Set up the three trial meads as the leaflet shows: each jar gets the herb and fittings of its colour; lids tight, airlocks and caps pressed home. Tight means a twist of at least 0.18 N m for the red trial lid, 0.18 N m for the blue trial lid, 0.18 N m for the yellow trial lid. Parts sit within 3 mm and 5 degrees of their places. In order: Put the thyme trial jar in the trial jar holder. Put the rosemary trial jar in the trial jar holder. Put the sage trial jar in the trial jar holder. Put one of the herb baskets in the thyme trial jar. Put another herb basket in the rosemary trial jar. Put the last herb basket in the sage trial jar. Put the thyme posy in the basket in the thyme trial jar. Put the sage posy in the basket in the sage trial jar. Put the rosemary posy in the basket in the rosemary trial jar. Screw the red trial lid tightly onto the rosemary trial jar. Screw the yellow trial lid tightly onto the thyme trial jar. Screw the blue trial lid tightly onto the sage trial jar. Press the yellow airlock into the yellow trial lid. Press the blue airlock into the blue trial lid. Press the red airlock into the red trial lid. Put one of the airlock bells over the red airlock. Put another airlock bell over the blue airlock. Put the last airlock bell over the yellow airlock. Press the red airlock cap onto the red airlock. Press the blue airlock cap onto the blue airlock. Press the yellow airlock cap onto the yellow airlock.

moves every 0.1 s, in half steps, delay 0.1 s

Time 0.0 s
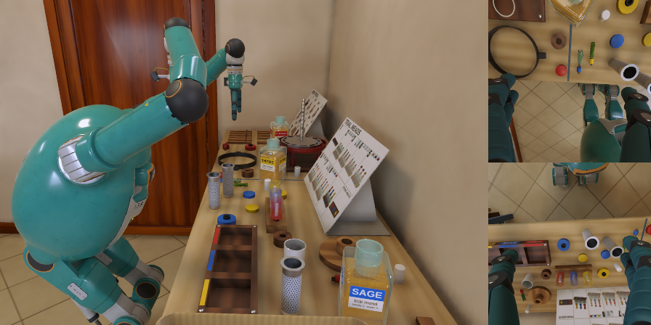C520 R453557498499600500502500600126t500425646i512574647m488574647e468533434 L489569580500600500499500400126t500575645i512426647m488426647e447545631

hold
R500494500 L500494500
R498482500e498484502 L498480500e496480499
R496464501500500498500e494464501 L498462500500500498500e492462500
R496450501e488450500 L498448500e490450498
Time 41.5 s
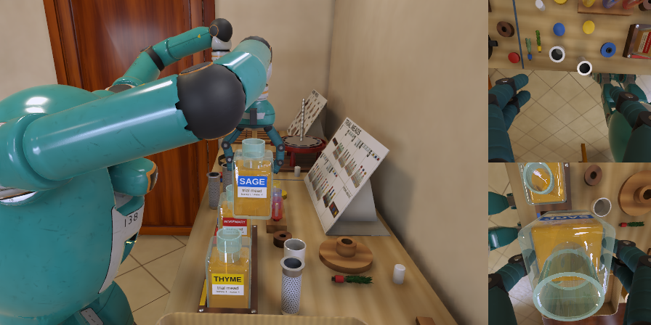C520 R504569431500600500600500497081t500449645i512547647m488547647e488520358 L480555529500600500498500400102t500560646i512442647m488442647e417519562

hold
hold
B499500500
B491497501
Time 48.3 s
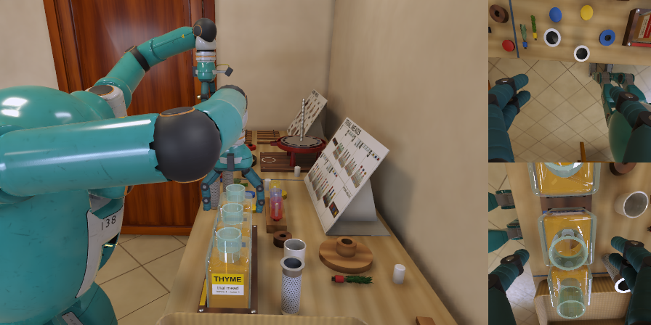C520 R493588428501600499600499503102t500440645i512559647m488558647e480532354 L468555526500600500499500400102t500560646i512442647m488442647e406519559

R542464455500472502500
R559498438500466500500
R567514432500466500500e493512456
R566516434500466502500e491510462
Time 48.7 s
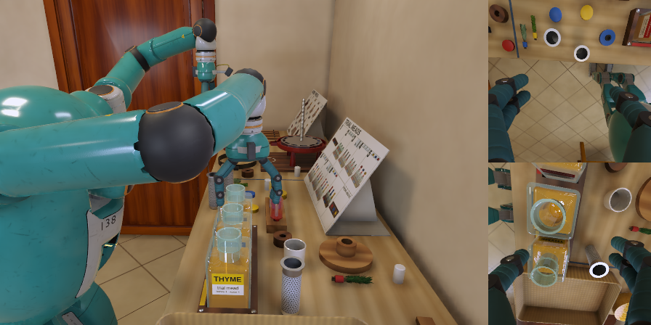C520 R502584418501600500597499522102t500440645i512559647m488558647e479531348 L468555525500600500499500400102t500560646i512442647m488442647e406519559

R564516433500464502500
R564518433500464500500
R564520435500464500500
R557528442500468500500
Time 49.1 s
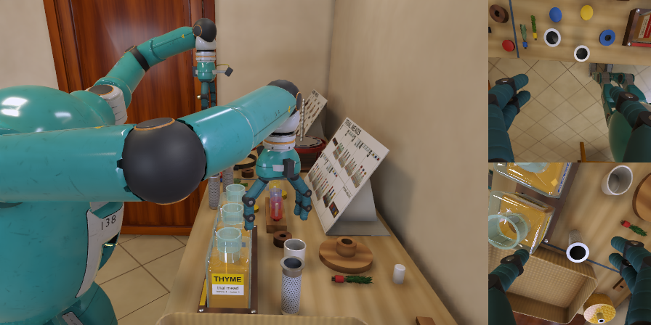C520 R518589401499600500586500550102t500440645i512559647m488558647e477535339 L468555525500600500499500400102t500560646i512442647m488442647e406519559

R531540467498480500500
R510544490498492498500
R500528500
R500508500
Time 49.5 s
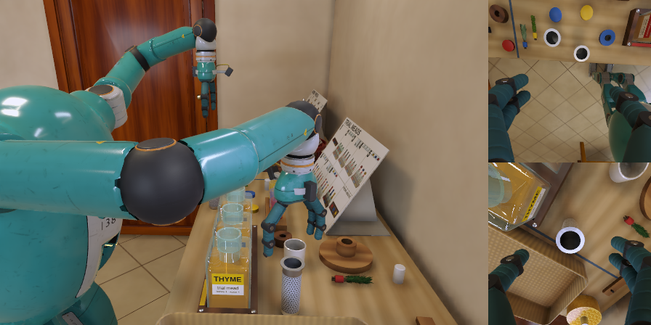C520 R522596397500600500581500558102t500440645i512559647m488558647e477539338 L468555525500600500499500400102t500560646i512442647m488442647e406519559

R500500500500500500500
hold
R500506502t500509500i500495500m500496500
R500526502500498500500t500516500i500489500m500489500
R500546502i500488500m500489500
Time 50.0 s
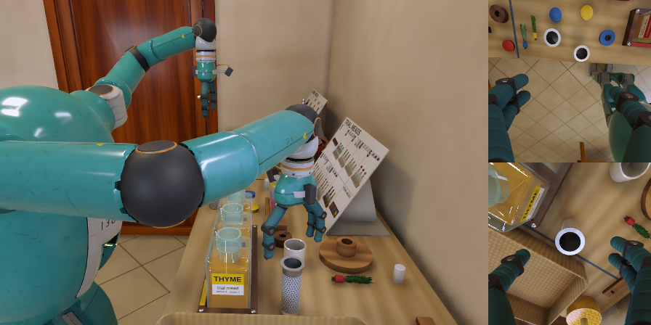C520 R522599397500600500581500559091t500447645i512555647m488555647e477541337 L468555525500600500499500400102t500560646i512442647m488442647e406519559

R500550500t500508500i500488500m500489500
R500544500i500489500m500489500e500516498
R500534500t500501500i500495500m500495500
R500524500t500504500i500495500m500495500
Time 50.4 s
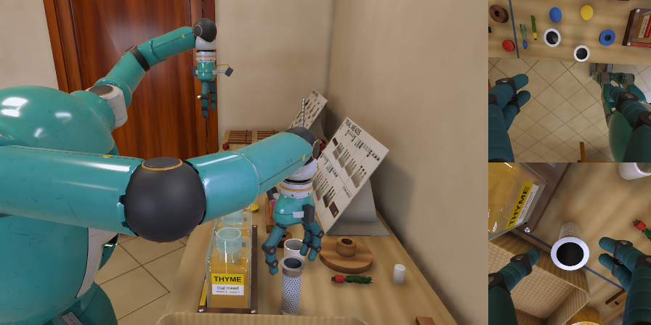C520 R522608397500600500581500559071t500454645i512543647m488543647e478545337 L468555525500600500499500400102t500560646i512442647m488442647e406519559

R500516500t500496500i500499500m500499500
R500510500t500507500i500490499m500489499
Rt500504500i500498500m500498500
R500502500t500511499i500493499m500494499
